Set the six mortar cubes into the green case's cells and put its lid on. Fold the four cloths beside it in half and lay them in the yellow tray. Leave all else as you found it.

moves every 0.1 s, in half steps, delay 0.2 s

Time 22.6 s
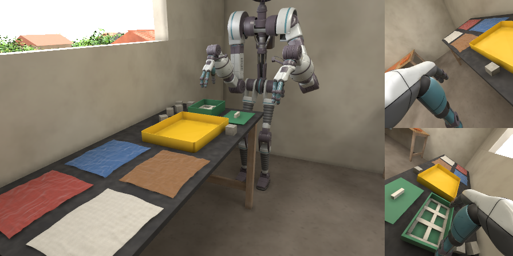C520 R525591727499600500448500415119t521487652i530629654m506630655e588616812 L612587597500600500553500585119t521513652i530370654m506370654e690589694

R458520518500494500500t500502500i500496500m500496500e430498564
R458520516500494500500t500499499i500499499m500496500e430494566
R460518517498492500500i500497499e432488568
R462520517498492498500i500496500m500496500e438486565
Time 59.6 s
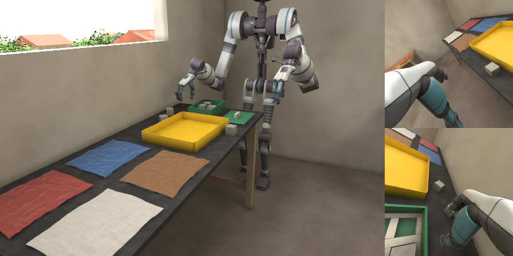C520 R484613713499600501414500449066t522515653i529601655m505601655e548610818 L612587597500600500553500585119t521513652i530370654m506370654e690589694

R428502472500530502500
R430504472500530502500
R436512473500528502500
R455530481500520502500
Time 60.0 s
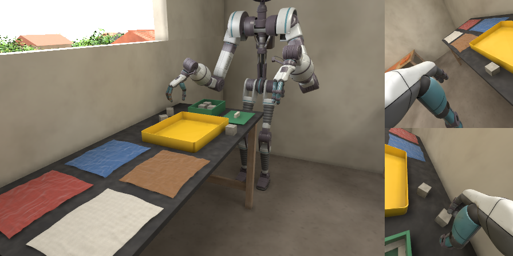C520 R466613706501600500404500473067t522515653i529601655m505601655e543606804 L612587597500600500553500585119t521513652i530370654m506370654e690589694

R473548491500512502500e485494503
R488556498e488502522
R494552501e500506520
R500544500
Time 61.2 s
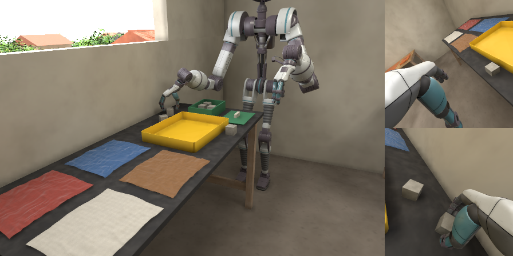C520 R455628702500600500401500488066t522515653i529601655m505601655e541605801 L612587597500600500553500585119t521513652i530370654m506370654e690589694

R500502500t500509500i501492500m500491500
Rt500510500i501491500m500490500
Rt500499500i500499500m501500500
Rt500501499i500499499m500501499
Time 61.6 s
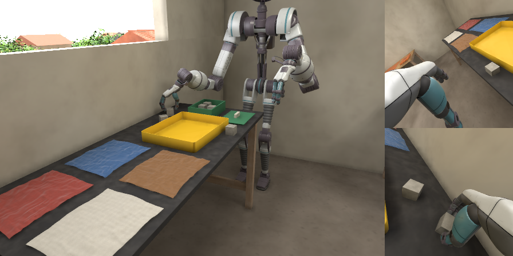C520 R455629702500600500401500488051t522523653i530594655m505594655e541605801 L612587597500600500553500585119t521513652i530370654m506370654e690589694

Rt500507499i500496499m500500499
Rt501516498i500489499m500494499
Rt501514498i500490499
Ri500489498m500493499
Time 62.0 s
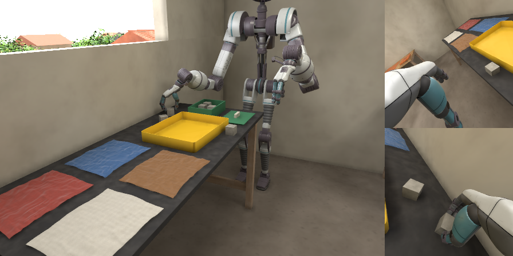C520 R455629702500600500401500488048t522524653i530592654m506593654e541605801 L612587597500600500553500585119t521513652i530370654m506370654e690589694

Rt501514498
hold
R500498500
R500484500
R500466500
R500444500
R500428500
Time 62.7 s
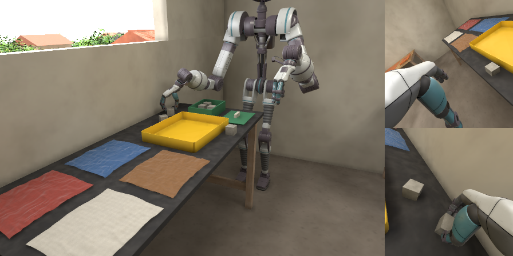C520 R455628702500600500401500488045t521525653i530590654m506591654e541605800 L611587597500600500553500585119t521513652i530370654m506370654e690589694

R500422500
R504424501
R518442503502494500500
R531458506502488500500e494500511
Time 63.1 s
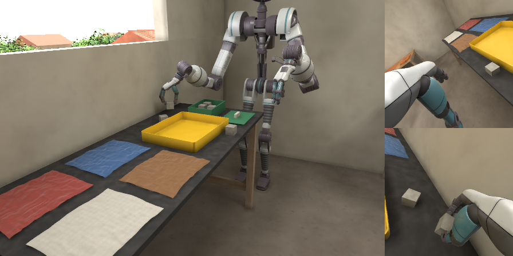C520 R455616702500600499401499488045t521525653i530590654m505591654e538603797 L611587597500600500553500585119t521513652i530370654m506370654e690589694

R551476512500482498500e505510527
R564488515500478498500e517516538
R574498517500476500500e524520543
R574496517500476500500
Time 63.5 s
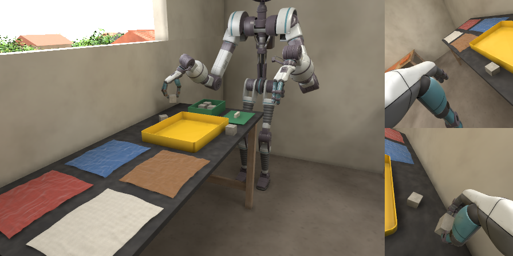C520 R462604703499600500402499480045t521525653i530590654m505591654e538603799 L611587597500600500553500585119t521513652i530370654m506370654e690589694

R574500517500476498500
R572500516500476498500
R572500516500476498500
R574500517502476498500
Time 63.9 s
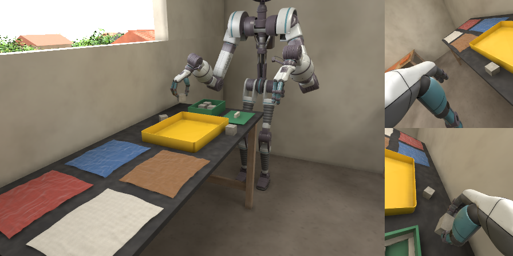C520 R477604706499600500407499463045t521525653i530590654m505591654e543607808 L612587597500600500553500585119t521513652i530370654m506370654e690589694

R574498517502474498500
R575500515500474498500
R572500516500476498500
R574500517500476498500
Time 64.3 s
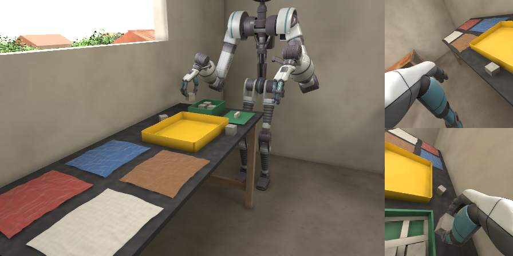C520 R491604709499600500414499449045t521525653i530590654m505591654e548610817 L611587597500600500553500585119t521513652i530370654m506370654e690589694

R572498516500476498500e510504541
R572500516500476498500
R573498514500476500500
R574500517500476500500t502516497
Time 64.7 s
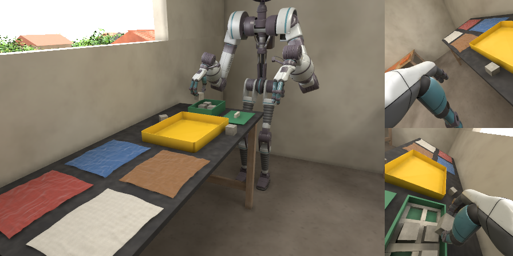C520 R509604713499600500426500432045t521525653i530590654m505591654e552611826 L612587597500600500553500585119t521513652i530370654m506370654e690589694

R574500517500474498500
R573500514500474498500
R569504514500478498500
R560510514500480498500
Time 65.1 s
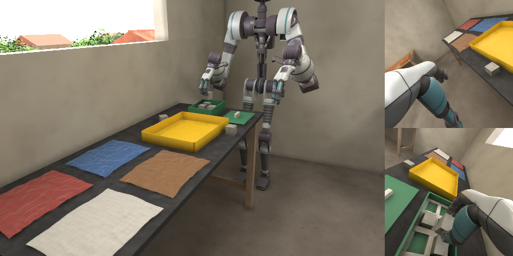C520 R525605716499600500440499420045t522525653i530590654m505591654e554612833 L612587597500600500553500585119t521513652i530370654m506370654e690589694

R543530510500486498500
R524546505500492498500
R510556502
R502550500
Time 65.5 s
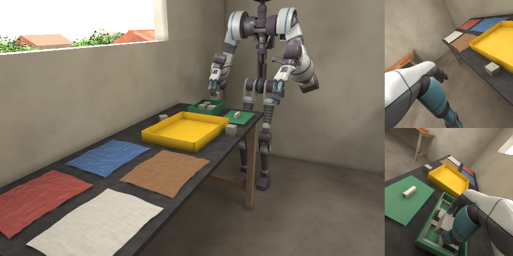C520 R538608719499600500452500412045t522525653i530590654m505591654e557612840 L612587597500600500553500585119t521513652i530370654m506370654e690589694

R500540500
R500524500
R500512500
hold
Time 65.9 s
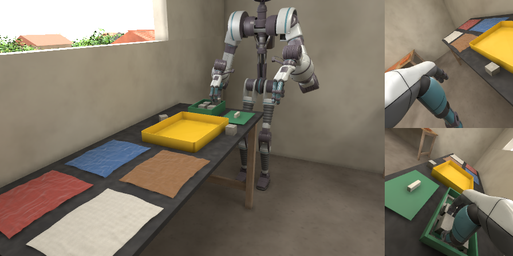C520 R539618719500600501453501412045t522525653i530590654m505591654e561612846 L611587597500600500553500585119t521513652i530370654m506370654e690589694

hold
hold
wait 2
R498502500500498502500
R496504499502496502500
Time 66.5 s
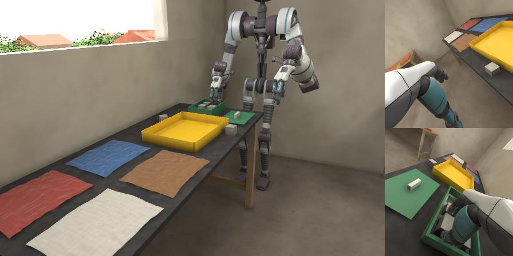C520 R539620719500600500453500412045t522525653i530590654m505591654e561611847 L611587597500600500553500585119t521513652i530370654m506370654e690589694

R496506499
R498504500
R502504500
R502504500
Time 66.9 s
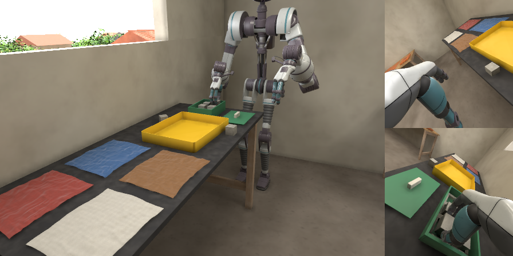C520 R538621719499600501455501411045t522525653i530590654m505591654e560611847 L611587597500600500553500585119t521513652i530370654m506370654e690589694

hold
R500502500
R500502500
R500502500
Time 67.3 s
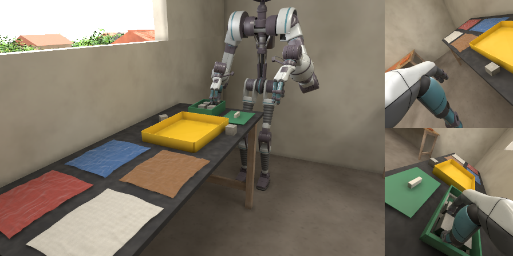C520 R538622719499600501455500411045t522525653i530590654m505591654e561611848 L612587597500600500553500585119t521513652i530370654m506370654e690589694

hold
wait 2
R500502500
hold
R502502500t500515497i499491499m501495499
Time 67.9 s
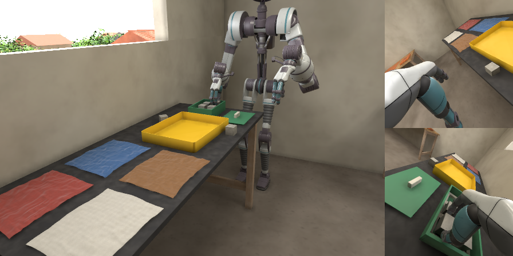C520 R538623719499600501455501411045t522525653i530590654m505591654e561611848 L612587597500600500553500585119t521513652i530370654m506370654e690589694

hold
hold
hold
R498498500t501512498i500492499m500495499
